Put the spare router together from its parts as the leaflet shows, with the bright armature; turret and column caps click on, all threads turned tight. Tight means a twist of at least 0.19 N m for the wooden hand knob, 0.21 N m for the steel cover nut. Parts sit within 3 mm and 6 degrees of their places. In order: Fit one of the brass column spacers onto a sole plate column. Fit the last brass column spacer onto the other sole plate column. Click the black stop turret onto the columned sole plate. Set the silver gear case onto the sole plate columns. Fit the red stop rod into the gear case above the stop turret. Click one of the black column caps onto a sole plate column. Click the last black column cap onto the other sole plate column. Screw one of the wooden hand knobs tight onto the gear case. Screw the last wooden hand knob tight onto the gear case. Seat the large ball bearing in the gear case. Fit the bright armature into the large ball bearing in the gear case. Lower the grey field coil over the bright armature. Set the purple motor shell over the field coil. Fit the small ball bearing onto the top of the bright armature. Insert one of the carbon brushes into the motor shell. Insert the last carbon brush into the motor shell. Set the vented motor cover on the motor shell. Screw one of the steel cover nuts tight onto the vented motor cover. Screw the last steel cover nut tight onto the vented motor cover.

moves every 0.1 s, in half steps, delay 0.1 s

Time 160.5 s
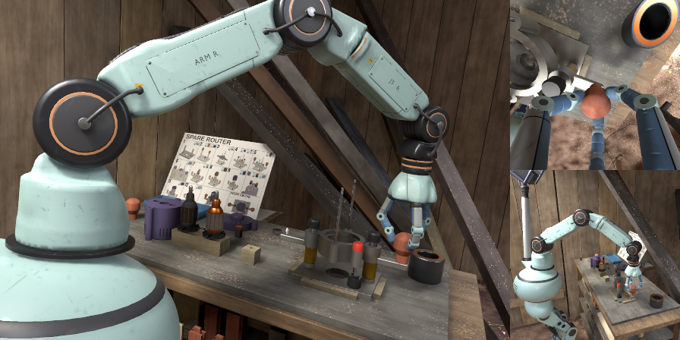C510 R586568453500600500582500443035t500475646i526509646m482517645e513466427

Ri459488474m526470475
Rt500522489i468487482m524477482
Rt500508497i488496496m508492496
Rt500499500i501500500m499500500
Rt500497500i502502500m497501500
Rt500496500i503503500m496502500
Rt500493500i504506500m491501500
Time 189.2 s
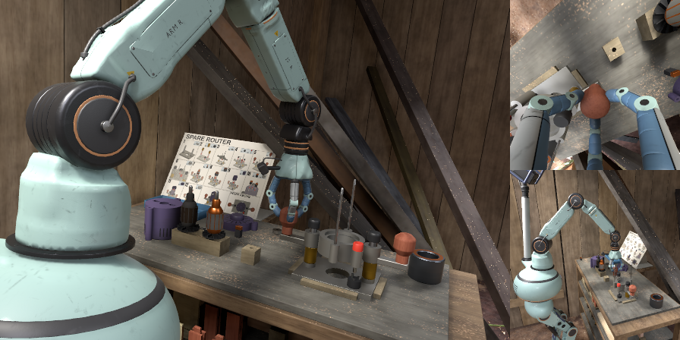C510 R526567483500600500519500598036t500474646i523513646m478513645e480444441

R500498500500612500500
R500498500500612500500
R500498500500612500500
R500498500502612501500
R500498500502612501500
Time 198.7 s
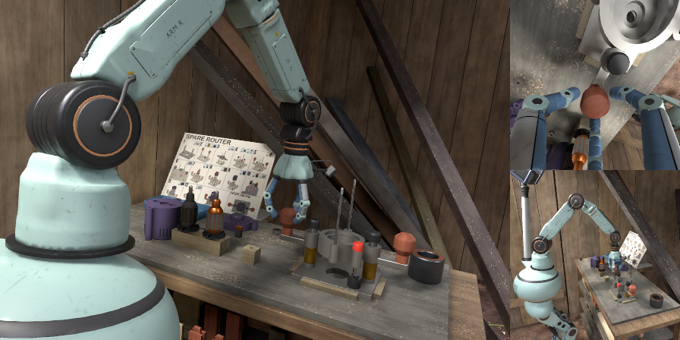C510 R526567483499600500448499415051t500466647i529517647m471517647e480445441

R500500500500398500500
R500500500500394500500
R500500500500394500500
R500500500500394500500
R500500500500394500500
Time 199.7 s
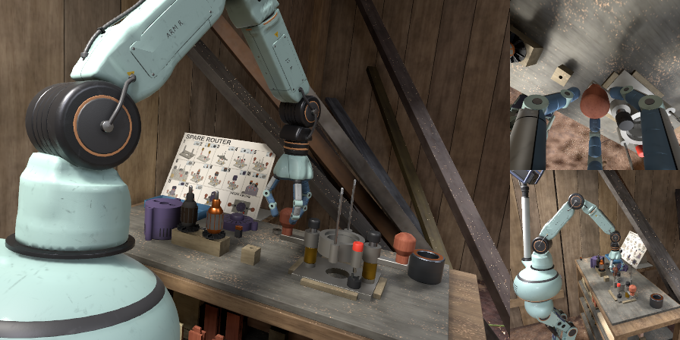C510 R526567483500600500597500476052t500466646i529517647m470517647e480445441

R500500500500394500500
R500500500500394500500
R500500500500396500500
R500500500500394500500
R500500500500394500500
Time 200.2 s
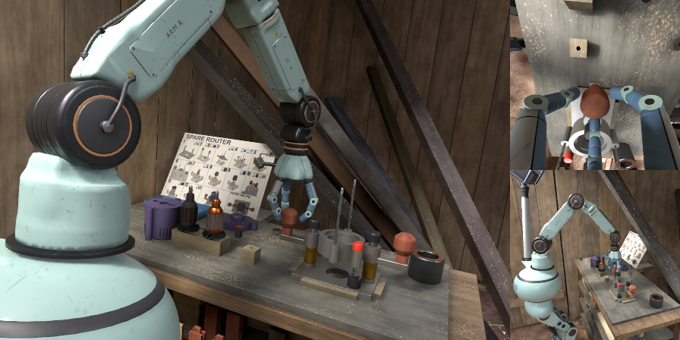C510 R526567483500600500573500568052t500466646i529517647m470517647e480445441

R500500500500394500500
R500500500500394500500
R500500500500394500500
R500500500499394497500
R500500500499402497500
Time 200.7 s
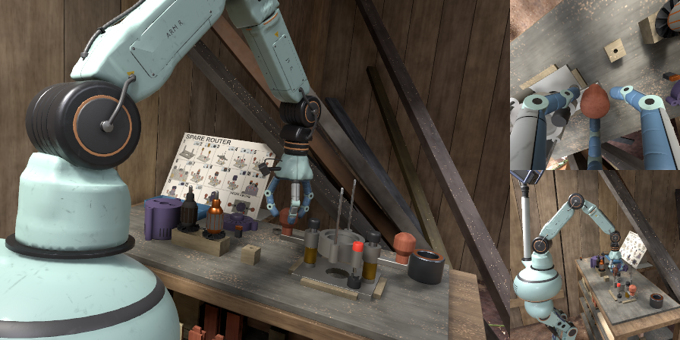C510 R526567483499600500483500598052t500466646i529517647m470517647e480445441

R500500500500440500500
R500500500500478500500
R500500500500496500500
Rt500506500i494497500m505497500
Rt500512500i489494500m510494500
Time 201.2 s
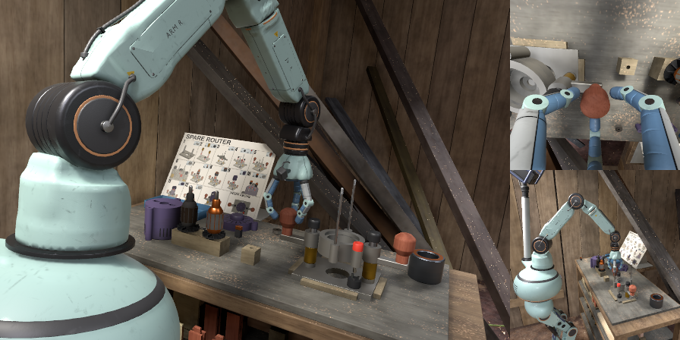C510 R526567483500600500439500580051t500466646i529517647m470517647e480444441

Rt500512500i489494500m510494500
Rt500502499i496498498m503498499
Rt500513493i482490490m516491491
Rt500524487i469482479m530483480
R500500500500508500500t500530483i464479473m535480474
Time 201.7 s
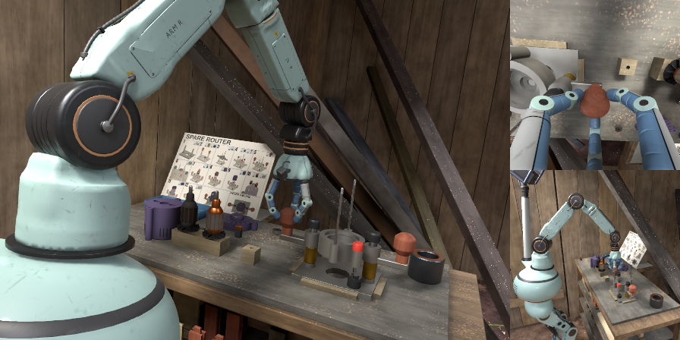C510 R526567483500600500440500580037t500473646i523513647m476513646e480444441

R500498500500544500500t500527486i467481477m532482479
R500498500500582500500t500520490i474484484m525486485
R499498502500600500500t500519491i474485485m524486486
R500498500500604500500t500521490i473484483m526485485
R500498500502604501500t500525488i469482480m529483482
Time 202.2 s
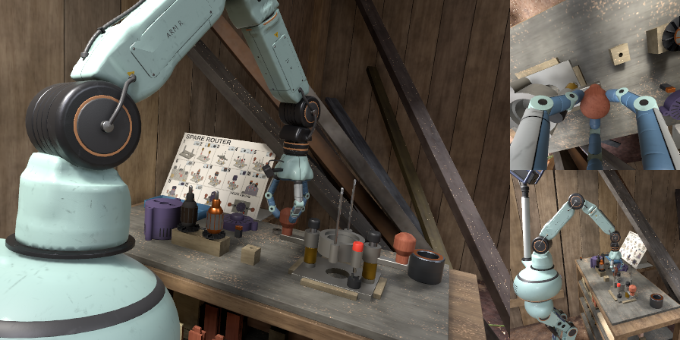C510 R526568483500600500486500599036t500474646i523513646m477513645e480445441

R500498500502606501500t500527485i466480476m532482478
R500498500500604500500t500529484i465480474m534481476
R500498500500604500500
R500498500500606500500t500528485
R500498500500602500500
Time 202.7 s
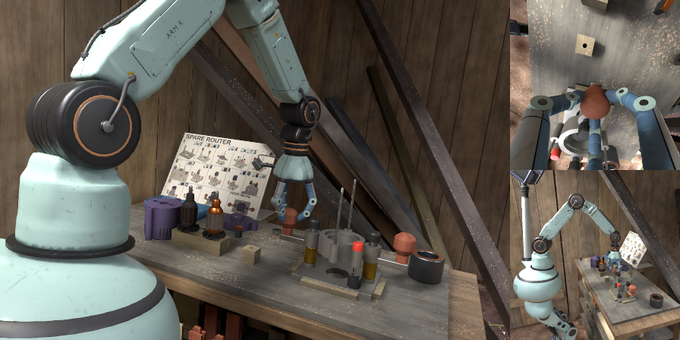C510 R526568483500600500574500567035t500474645i522513646m477513645e480445441

R500498500500588500500
R500498500500572500500
R499498502500568500500m531478477
R499498502500562500500i462483474m530476477
R499498502500540500500i461486474m528474477
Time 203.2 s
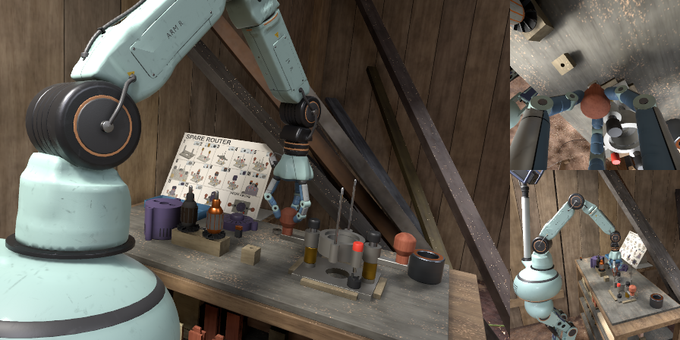C510 R526568483499600499599500489035t500475645i525508646m481517645e480445441

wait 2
Ri459488474m527472477
hold
Ri459489474m526471477
Rt500521490i468487481m524478483
Rt500507497i488497496m508492496
Rt500499500i501500500m499500500
Rt500497500i502502500m497501500
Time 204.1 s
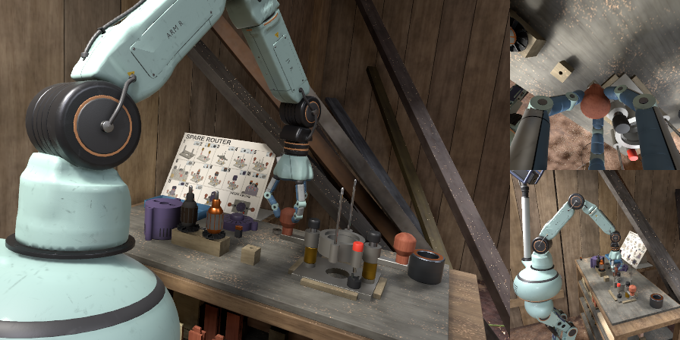C510 R526568483499600499598500478036t500474645i526508646m481517645e480445441

Rt500496500i504503500m496502500
Rt500493500i505506500m493501500
Rt500494501i503506501m492499501
Ri501505500
Ri500503500
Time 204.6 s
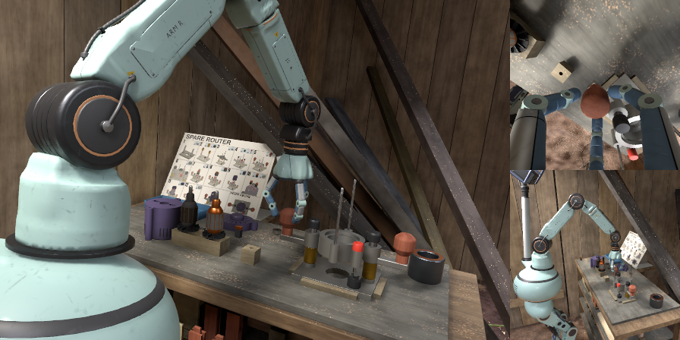C510 R526567483499600499598500478052t500466646i531515647m472519646e480445441

hold
hold
R500488500
R498474499
R496458500
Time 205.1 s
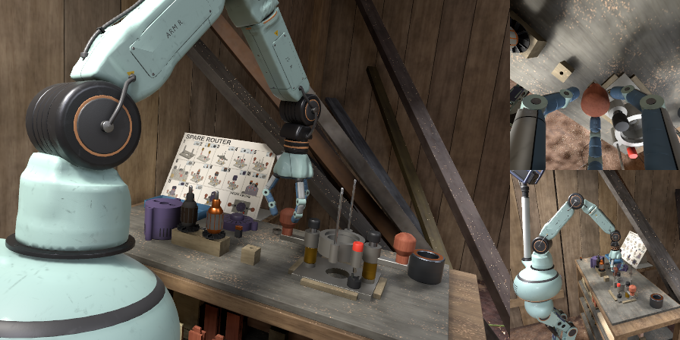C510 R526566483500600499598500478053t500465646i530517646m470518647e480444441

R488450505t500504500i496498500m504497500
R463454519
R436468533t500504500i496498500
R416480542t500507498i490495497m510494497
R407488547t500500501i499500500m501499500
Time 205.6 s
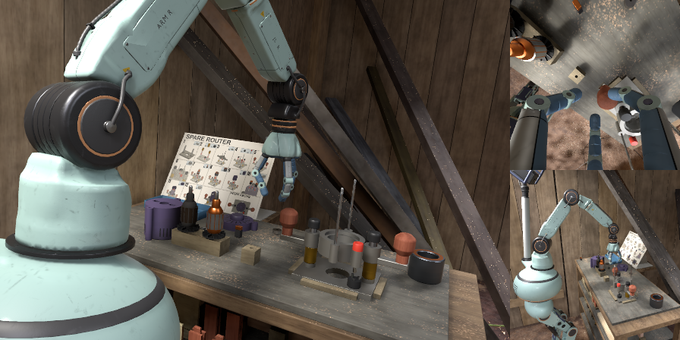C510 R513555489500600499598500478041t500471646i525514646m475514646e470438438

R403494549502502501500t500499501
R403496549
R403498549
R401498549
R403498549
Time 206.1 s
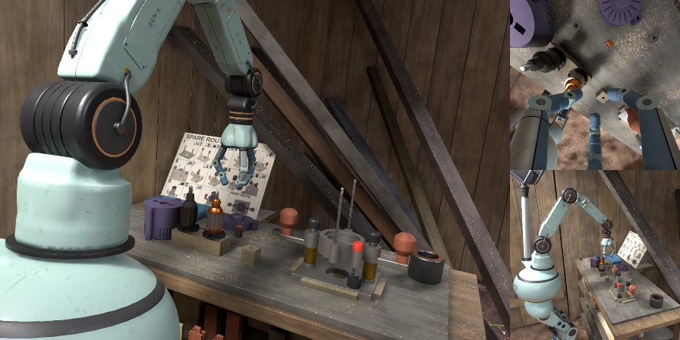C510 R490554501500600500597500477043t500470647i526515646m475514646e461436440

R403498549
R403498549
R401498549
R403498549
R404500548499502502500
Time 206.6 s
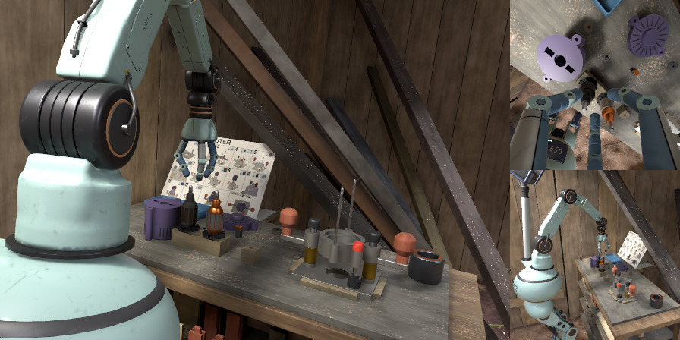C510 R463553514500600500597500477043t500470647i526515646m475514646e451438445

R403498549
R401498549
R403498549
R404500548
R404500548
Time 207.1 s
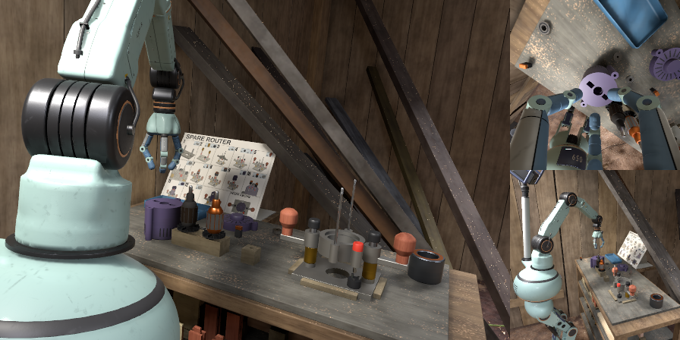C510 R437553527500600499597499476043t500470647i526515646m475514646e441443453

R403498549
R403502549
R404508548501502503500
R408520545
R414536542
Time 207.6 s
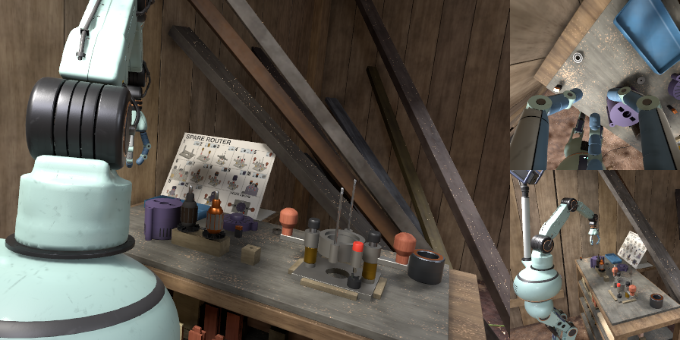C510 R410554539500600499597500475043t500470647i526515646m475514646e429453462

R431556534
R452572525
R475590514
R491600504
R499598502
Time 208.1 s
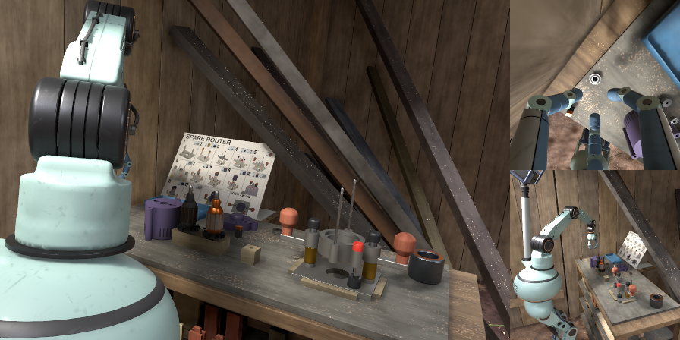C510 R396572546500600499597500475043t500470647i526515646m475514646e420470471

R502584501
R500560500
R500538500
R501518498
hold
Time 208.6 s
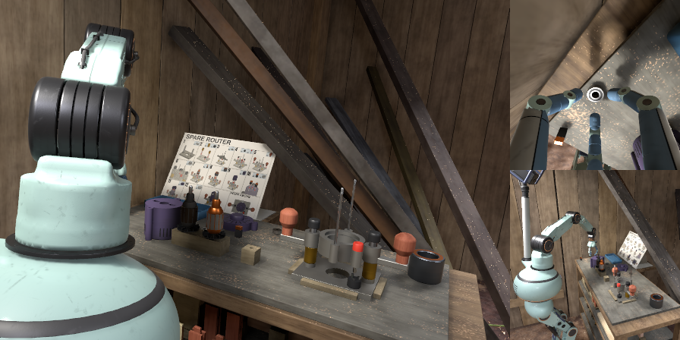C510 R396590546499600499597500475043t500470647i526515646m475514646e419481476

R500498500
hold
hold
hold
R500512500500502500500
R502524501
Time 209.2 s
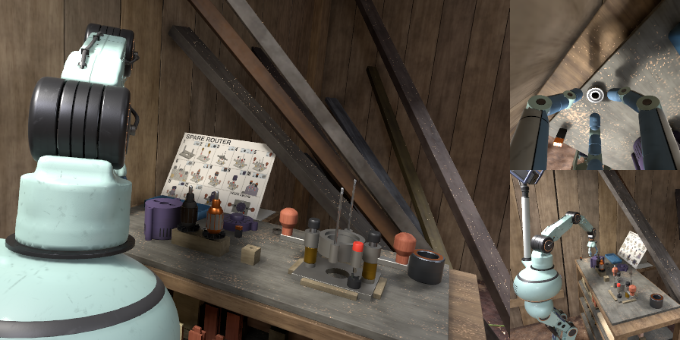C510 R396590546499600499597501475043t500470647i526515646m475514646e419481476

R502530501
R500526500501500498500
R500516500
R500504500
hold
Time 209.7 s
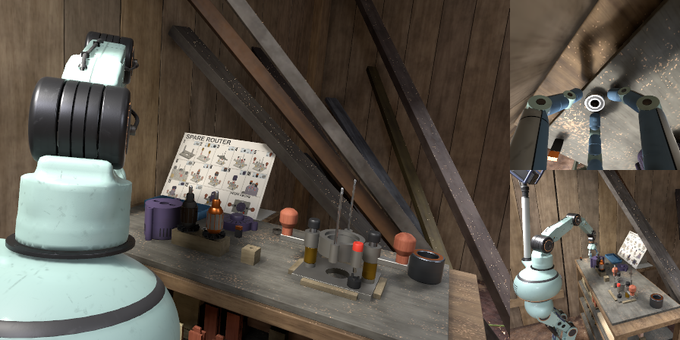C510 R396596546500600499597500474043t500470647i526515646m475514646e418485477

Rt500506500i496497500m505497500
Rt500512500i490494500m510494500
Rt500512500m510494500
Ri490494500m509495500
Rt500502498i498499498m503498498
Rt500505497i494497496m507495495
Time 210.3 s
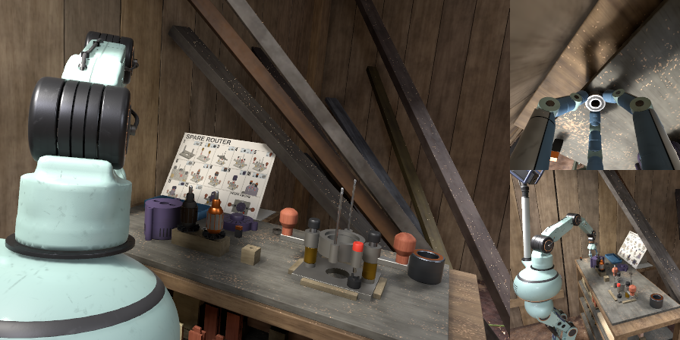C510 R397596546500600500597500474027t500479648i519511648m481511648e418485477

Rt500507496i492496495m509495494
Rm508495496
Ri493496497
hold
hold
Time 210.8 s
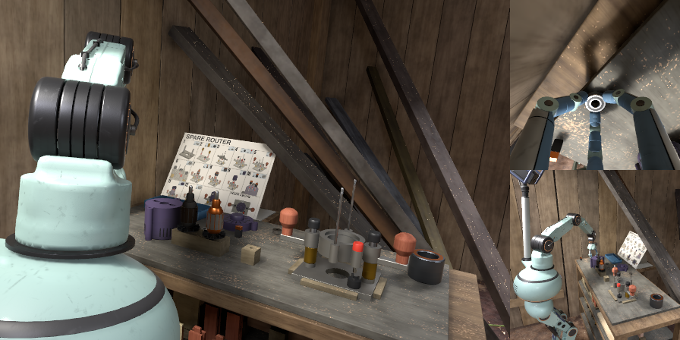C510 R397596546500600500597500474026t500479646i519511646m482511646e418485477

R500488500
R500472500
R500446500
R500424500
R504406497
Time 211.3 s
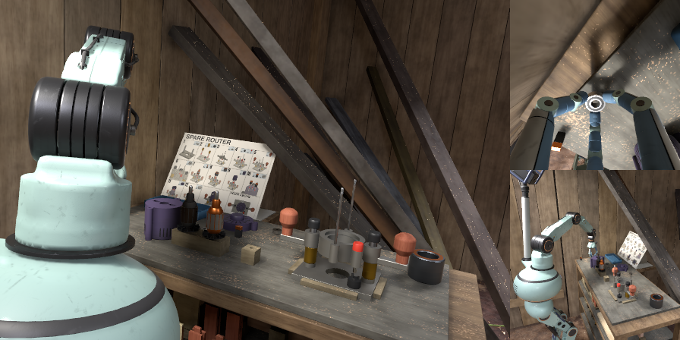C510 R397590546500600500597500474026t500480646i519511646m482511646e419481476

R513400493
R533410483
R557422473
R575440462
R587456457
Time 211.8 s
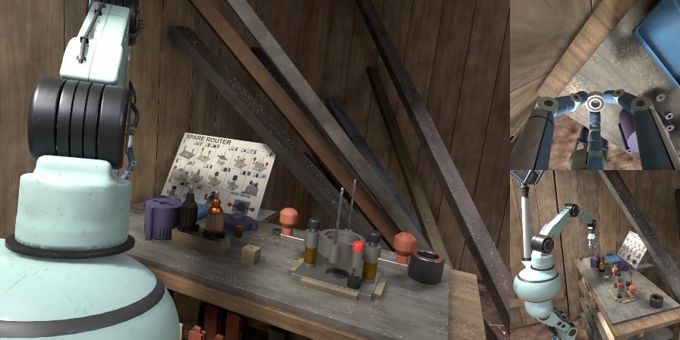C510 R404566543500600500597500474026t500479646i519511646m482511646e424463468

R593470453
R596478452
R597482451
R597486451
R599486451
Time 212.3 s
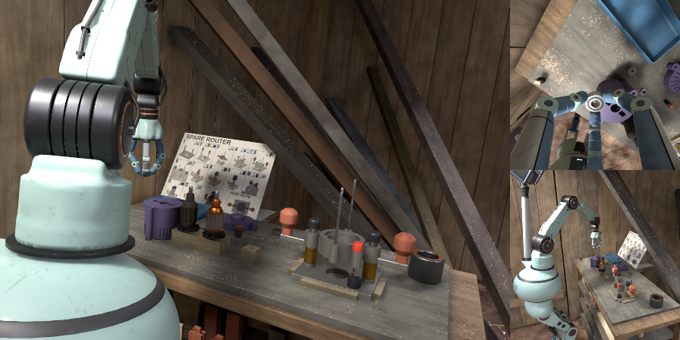C510 R429557530499600500597500474026t500479646i519511646m482511646e437448458

R597486451
R597486451
R596486452
R596484452
R597484451m507494497
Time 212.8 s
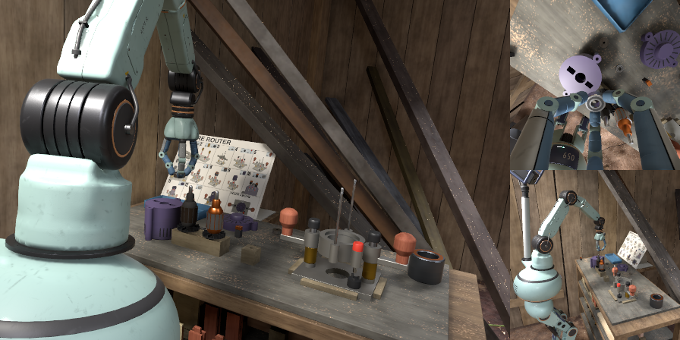C510 R455554517499600500597501474026t500480646i519511646m482511646e448439448

R600486450
R599486451
R596486452
R597486451
R597486451
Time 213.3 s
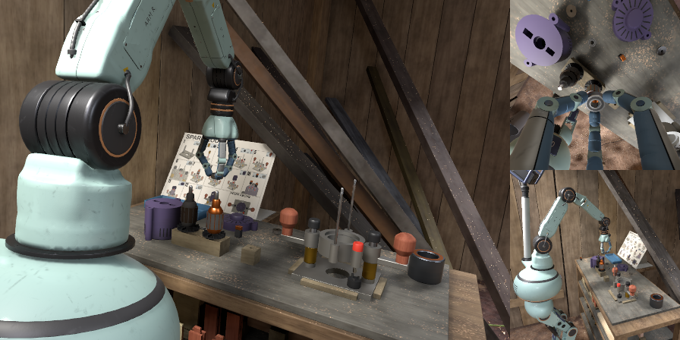C510 R482550505499600500597501474026t500480646i519511646m481510647e457435440

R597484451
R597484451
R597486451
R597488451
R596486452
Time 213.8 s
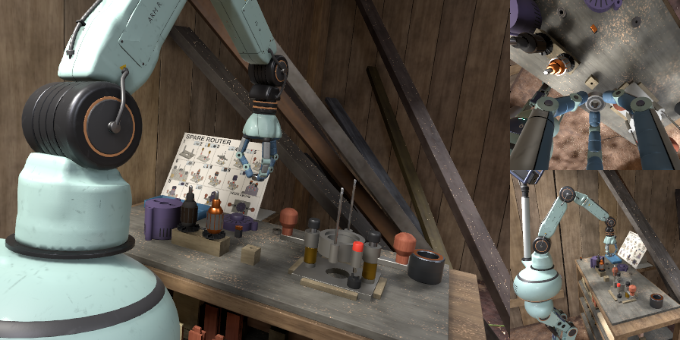C510 R511545490499600500597501474026t500480646i519511646m481510647e467434434

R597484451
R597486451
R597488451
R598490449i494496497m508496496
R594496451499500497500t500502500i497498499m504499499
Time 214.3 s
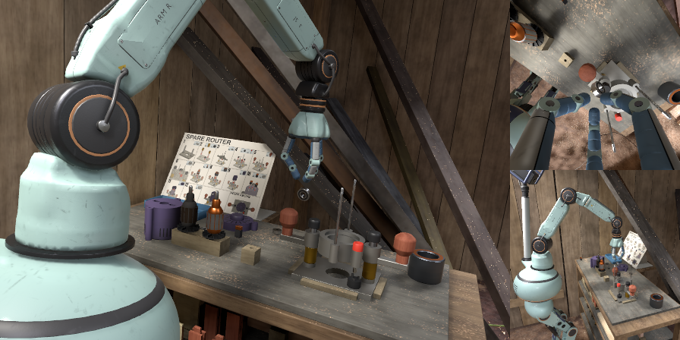C510 R538542477499600500597501474013t500485644i513507644m487506644e479437431

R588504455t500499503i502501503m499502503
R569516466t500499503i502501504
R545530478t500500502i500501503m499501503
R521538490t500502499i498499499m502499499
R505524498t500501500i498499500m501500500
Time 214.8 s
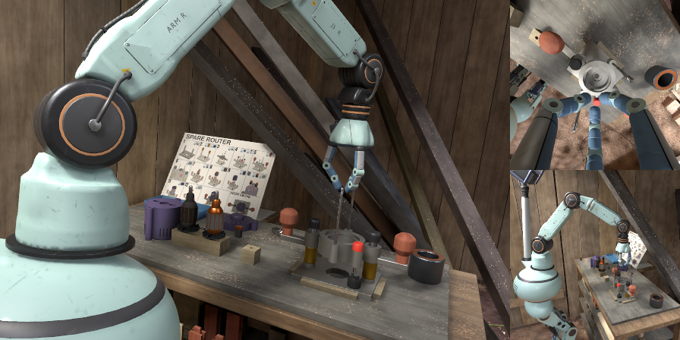C510 R555545468499600500597501474014t500485647i514508647m487507647e488443430

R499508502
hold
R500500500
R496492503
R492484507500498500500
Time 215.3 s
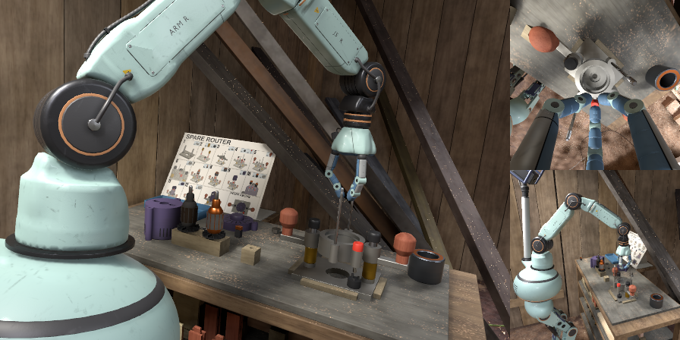C510 R556548468500600500597500474012t500486647i512507647m488507646e490444430

R477486520
R459496537500496500500t500497500i503502500m497501500
R450516555500494500500t500485500i513508500m487507500
R451536569500492500500t500485500i514508500m487507500
R458550578500494500500m490506500
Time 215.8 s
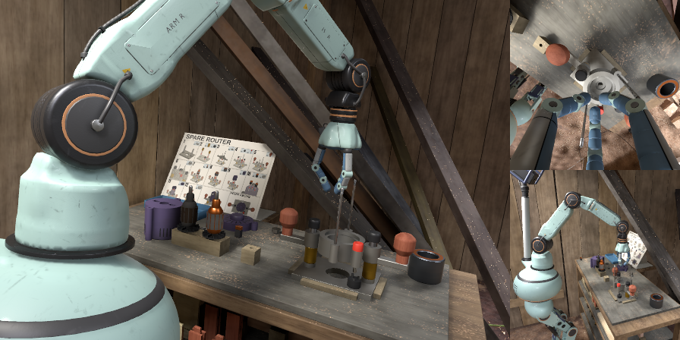C510 R548547476500600500597500477021t500481647i516509647m484509646e485442433

R464556580502494501500
R468558580502492501500
R470560581502492501500
R472560582502492501500
R474560581500492500500
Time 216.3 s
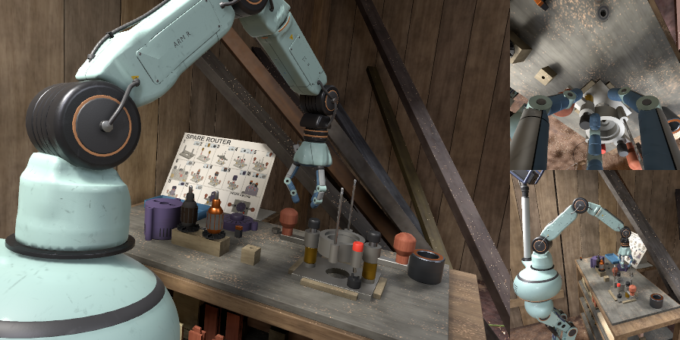C510 R538562497500600500599500484043t500470647i526515647m474515646e486453446

R474560581500494500500
R474560581503494499500
R478558583503492499500
R483552581503492499500
R491548571502494501500
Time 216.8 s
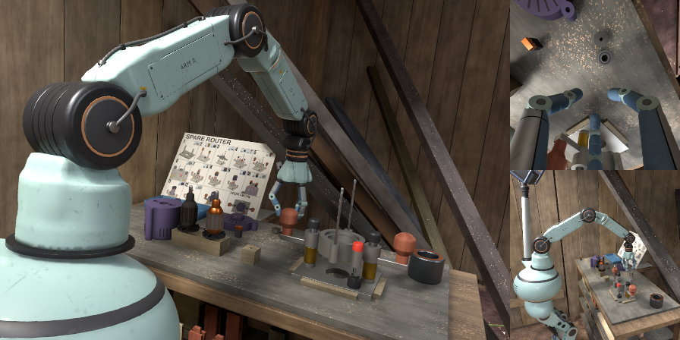C510 R531578519500600500600500491044t500470647i526515647m474515646e486470460

R499540555502494501500
R502534532
R503528513
R501516503
hold
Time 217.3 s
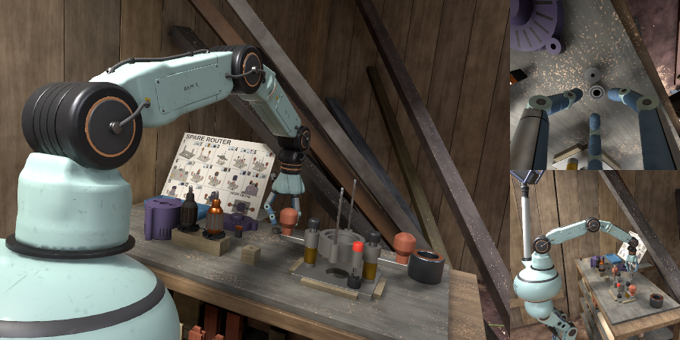C510 R530589532499600500600501495044t500470647i526515647m474515646e487486467

R500502500
hold
hold
hold
R502506501
R502514501
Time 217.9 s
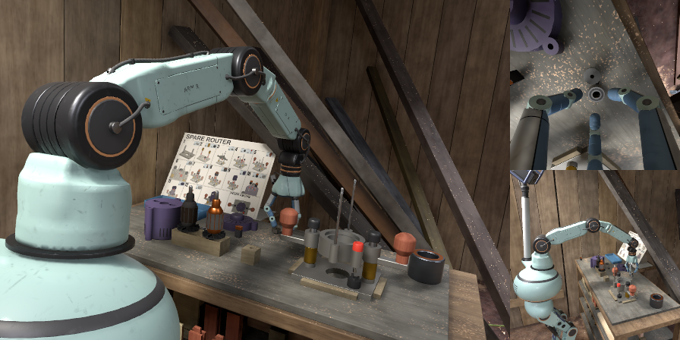C510 R530590532499600500600501495044t500470647i526515647m474515646e487487467

R504524502498500499500
R504528502
R502528501
R502518501
hold
